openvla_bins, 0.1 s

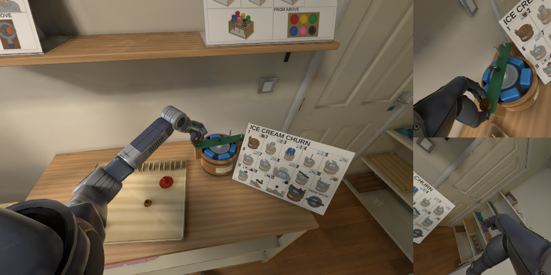R 475 146 306, 39 54 74, 53 -79 31, 96, tips 15 -12 123, 21 106 124, 4 106 125, -13 107 122, -28 104 102. L -43 18 771, -1 72 70, -50 60 -62, 22, tips 15 -27 124, 24 -64 125, 7 -64 125, -10 -40 60, -21 -40 55. Base. Camera 1598, 0 -72 -69

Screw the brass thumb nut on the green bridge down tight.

128 128 128 128 128 128 255 128 128 128 128 128 128 128 128 128 128 128 128 128 128 128 128 128 128 128 153 153 19 128 128 128 128 128 128 128 128 128 128 128 128 128 128 128 128 128 128
